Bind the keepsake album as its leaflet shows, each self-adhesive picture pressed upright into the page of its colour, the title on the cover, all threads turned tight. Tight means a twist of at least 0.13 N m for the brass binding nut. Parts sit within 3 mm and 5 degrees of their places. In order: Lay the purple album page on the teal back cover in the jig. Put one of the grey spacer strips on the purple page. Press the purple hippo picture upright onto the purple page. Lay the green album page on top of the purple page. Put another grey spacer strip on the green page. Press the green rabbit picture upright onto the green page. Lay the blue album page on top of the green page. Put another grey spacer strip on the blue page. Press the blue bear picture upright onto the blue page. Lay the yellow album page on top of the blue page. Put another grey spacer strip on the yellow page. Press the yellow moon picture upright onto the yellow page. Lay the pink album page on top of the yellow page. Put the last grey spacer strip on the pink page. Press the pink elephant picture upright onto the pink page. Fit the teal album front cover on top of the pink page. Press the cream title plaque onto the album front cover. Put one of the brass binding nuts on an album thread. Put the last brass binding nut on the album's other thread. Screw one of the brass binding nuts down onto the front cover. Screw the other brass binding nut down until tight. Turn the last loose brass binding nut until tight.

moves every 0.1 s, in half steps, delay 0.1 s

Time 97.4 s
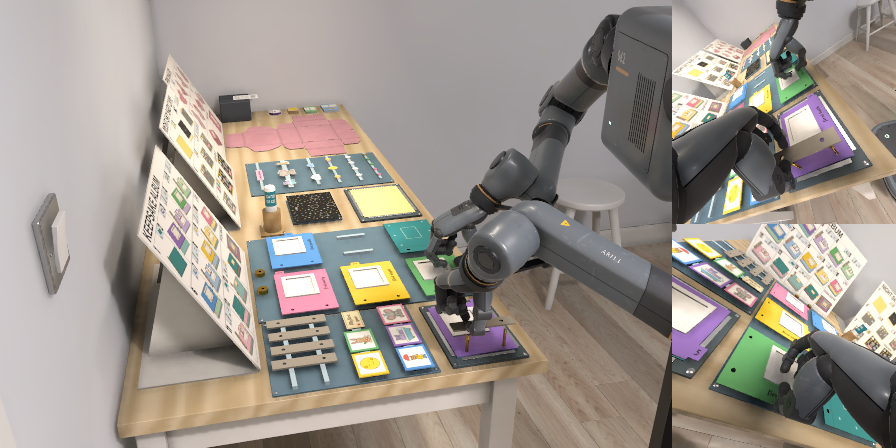C525 R553657538497600500400497498004t517532607i525561609m506544575r487540566e626598615 L549650473500600500538500408007t517471609i525439610m506455566r487458558e630613402

R500514500 L505510496t504478488i499520486m500500499
R500510500 L502508499
R500506500 L502510499t504477487i498521485r500499499
L500510500
Rt501500501 L500510500t504476486i498522484m500500499
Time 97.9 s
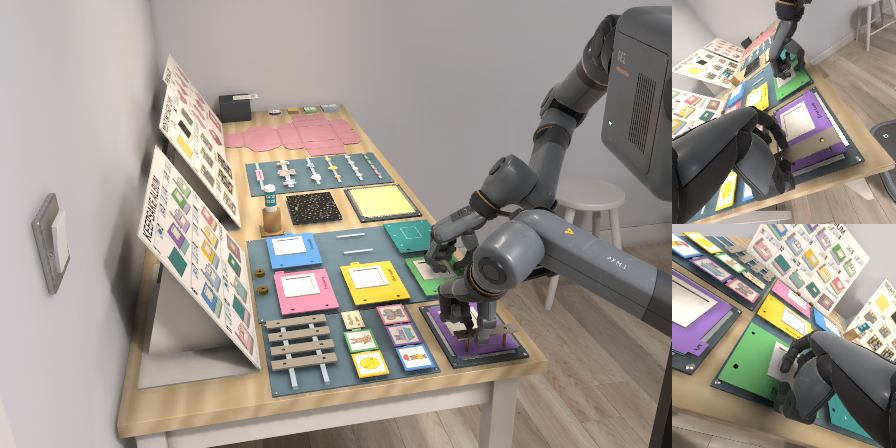C525 R553659537496600500400496498004t517532607i525561609m506544575r487540566e626599615 L550652472501600500538500408007t517471609i525439610m506455565r486457557e631612402

L500506500
hold
hold
Rt500502501i500497500 L500508500
Rt500504500i500495500 L500518500
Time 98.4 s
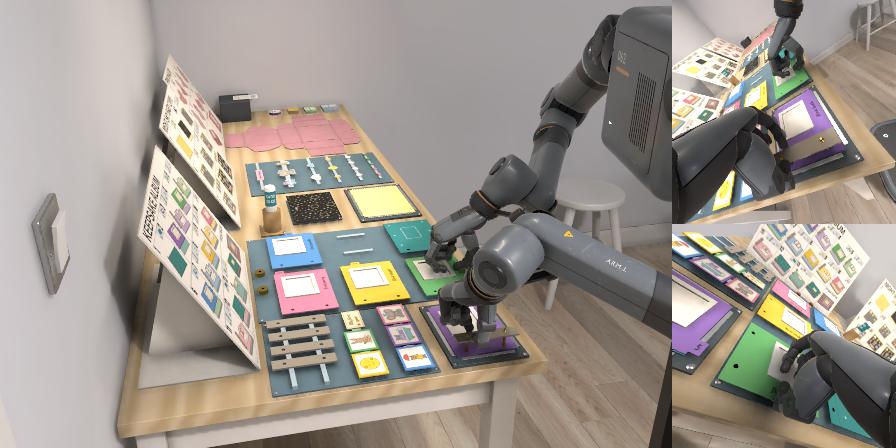C525 R553659537497600500400497498004t517532607i525561609m506544575r487540566e626599615 L550653472501600500538500408007t517470609i525439610m506455564r486457557e632613402

Ri500495500 L498524501
Rt500503500i500495500 L498524501
Rt500503500i500499500 L500518500
L502514499t504481490i499517489
R500494500t501502499i500496498 Lt501493497i499506497
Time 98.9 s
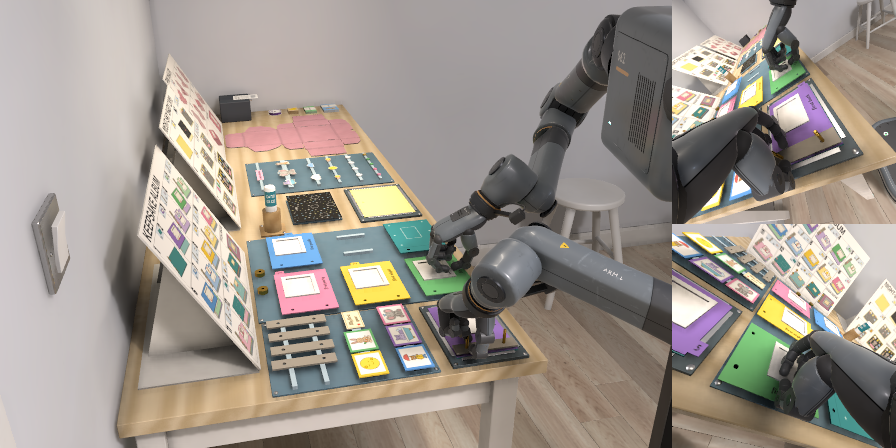C525 R553659537496600500400497498000t517537607i525556609m506544575r487540566e626599615 L550659472501600500538500408007t517471609i525439610m506455564r486457557e632613403

R499482503t500501499m500500498r500500499 L500502500t500501500i500499500
R495462509t500502498i499494497r500500498 Lt500502500
R492448519t501504498m500500497 L500498500t500503500i500498500
R484454541498500501500t501505497i500494497r500501498e498446534 L500488500t500503500i500497500
R479468559497500499500t501506497m500500498r500501498 L500474500t500504500i500495500
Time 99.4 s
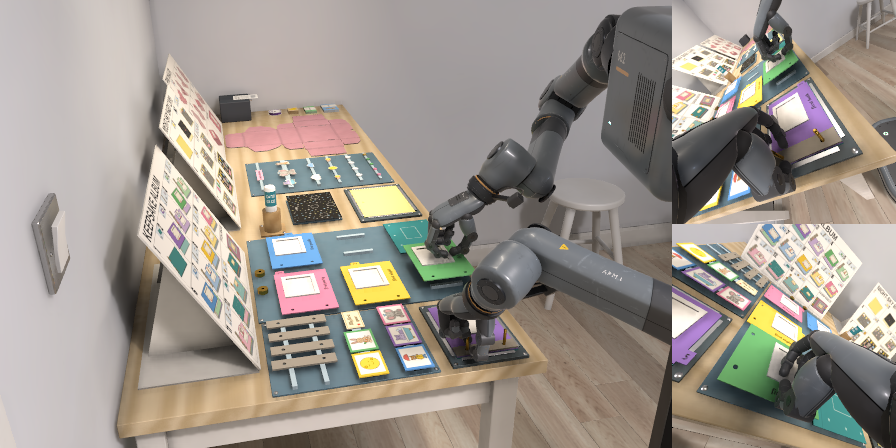C525 R552651541496600500400496498000t517536607i525554609m506544572r487540565e626596617 L550659472501600500538500408010t517473609i525438610m506455563r486457557e632613403

R476484567t501507497i500493496 L500460500t500501500m500501505r500502504
R476494562t501508497m500500499r500500499 L500454500t500500499i500498499m500500506r500501505e495500498
R482498546 L496466502500494500500m500500506r500501505
R490498529t501509496i499491495m500500499r500500499 L491484504500484500500t500502499i500498499m500500506r500501505
R495500513500500500500 L481496507500470500500t500508501i501492500m500500505r500501504
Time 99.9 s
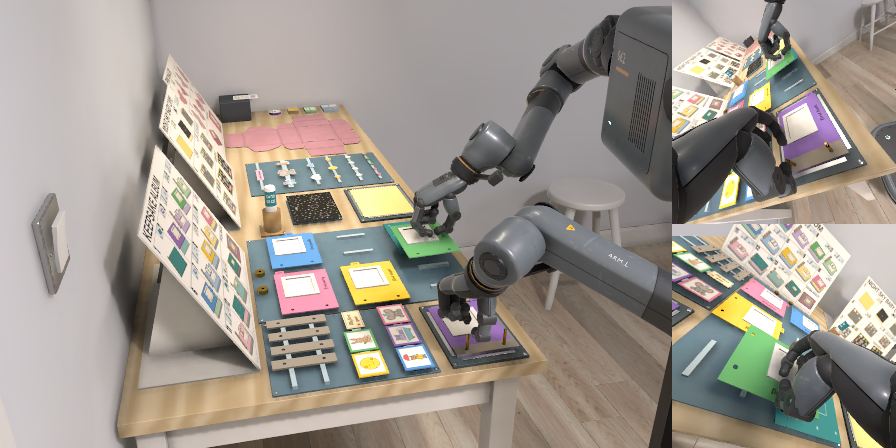C525 R546648556497600499400497498000t517536608i525555609m506544570r487541563e628579626 L549650472501600500543500410013t517474608i526433609m506456571r487459563e632613403

Rt501510495i499490494m500500498r500500499 L475500512500458500500t500511502i501487502m500500504r500501503
Rt502511494i499489493r500500499 L469500515498444501500t500512504i501488504
L465500514498436501500r500500501
Rt502512494i499488493r500500499 L463500515498432501500
L461500516499430503500
